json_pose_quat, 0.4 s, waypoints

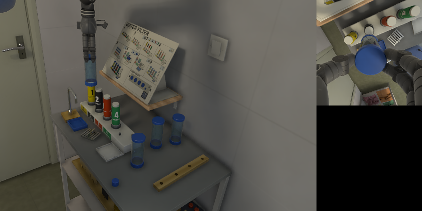R 886 7 351, -2 -1 -100, -83 -56 2, 48, tips 0 -35 177, 15 36 178, -15 35 178. Base. Camera -124 -708 814, 81 28 -51, 37 -92 8
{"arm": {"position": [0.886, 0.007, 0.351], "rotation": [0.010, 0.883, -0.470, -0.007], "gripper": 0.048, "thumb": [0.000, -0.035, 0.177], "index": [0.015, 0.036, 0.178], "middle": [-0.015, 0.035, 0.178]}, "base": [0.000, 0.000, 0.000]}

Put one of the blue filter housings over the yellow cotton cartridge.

{"arm": {"position": [0.946, 0.050, 0.337], "rotation": [0.011, 0.940, -0.342, -0.002], "gripper": 0.033, "thumb": [0.000, -0.014, 0.171], "index": [0.015, 0.019, 0.174], "middle": [-0.015, 0.018, 0.174]}}
